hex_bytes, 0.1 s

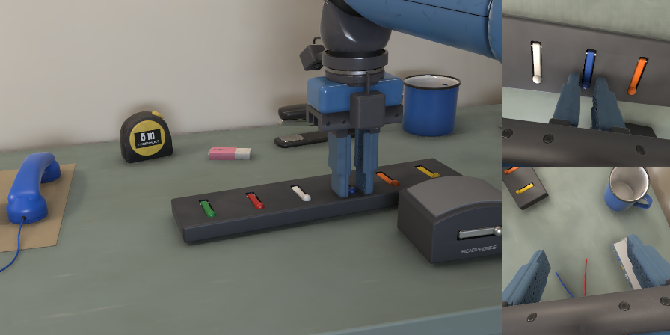R 399 103 786, -47 87 15, 8 -13 99, 94. L 106 275 637, 0 100 0, 97 0 25, 19. Camera 309, -2 37 93, 100 4 0

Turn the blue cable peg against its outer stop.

8008008008008008000007F5805805800800800D74
